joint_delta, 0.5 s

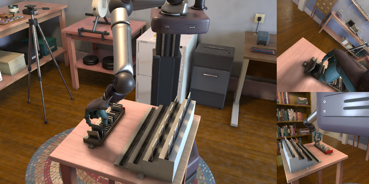R joints 44 94 50 55 78 -77 -50, 579 -324 72, 0 0 -100, -33 -94 0, 29, tips 15 17 125, 15 76 125, 6 45 63, -10 43 57, -22 42 51. Torso joints 879. Base. Camera 1408 -150 720, -86 -1 -51, -2 100 2

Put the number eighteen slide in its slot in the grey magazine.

R493517495480496510499485t501511499i501490499m500500500r500500500l500500500
